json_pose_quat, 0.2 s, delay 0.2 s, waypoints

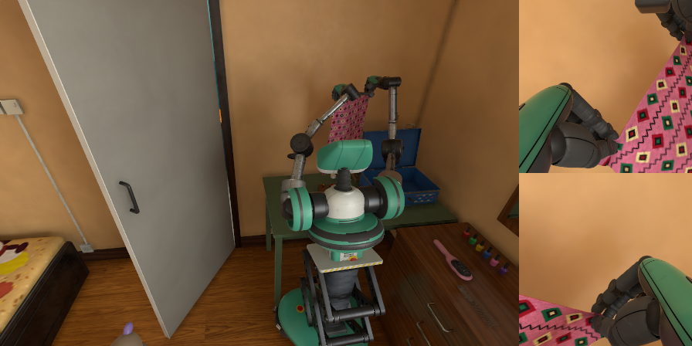R 662 -364 634, 59 -6 -81, 81 6 58, 0, tips 15 36 124, 22 49 125, 5 48 126, -13 48 122, -28 49 109. L 553 -157 630, 59 -4 -81, -79 21 -58, 0, tips 14 -40 125, 20 -50 126, 3 -49 126, -12 -47 122, -27 -49 110. Base. Camera -769 475 1080, 83 -11 -54, -15 -99 -3
{"right": {"position": [0.662, -0.364, 0.634], "rotation": [0.244, 0.659, 0.685, 0.190], "gripper": 0.000, "thumb": [0.015, 0.036, 0.124], "index": [0.022, 0.049, 0.125], "middle": [0.005, 0.048, 0.126], "ring": [-0.013, 0.048, 0.122], "little": [-0.028, 0.049, 0.109]}, "left": {"position": [0.553, -0.157, 0.630], "rotation": [0.227, -0.592, 0.744, -0.209], "gripper": 0.000, "thumb": [0.014, -0.040, 0.125], "index": [0.020, -0.050, 0.126], "middle": [0.003, -0.049, 0.126], "ring": [-0.012, -0.047, 0.122], "little": [-0.027, -0.049, 0.110]}, "base": [0.000, 0.000, 0.000]}

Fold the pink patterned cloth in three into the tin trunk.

{"right": {"position": [0.663, -0.364, 0.633], "rotation": [0.246, 0.660, 0.684, 0.190], "thumb": [0.018, 0.060, 0.115], "index": [0.020, 0.038, 0.120], "middle": [0.005, 0.040, 0.122], "ring": [-0.013, 0.047, 0.122], "little": [-0.028, 0.048, 0.109]}, "left": {"position": [0.555, -0.155, 0.630], "rotation": [0.226, -0.592, 0.744, -0.212], "thumb": [0.018, -0.066, 0.114], "index": [0.020, -0.036, 0.120], "middle": [0.005, -0.040, 0.121], "ring": [-0.012, -0.048, 0.122], "little": [-0.027, -0.050, 0.110]}}
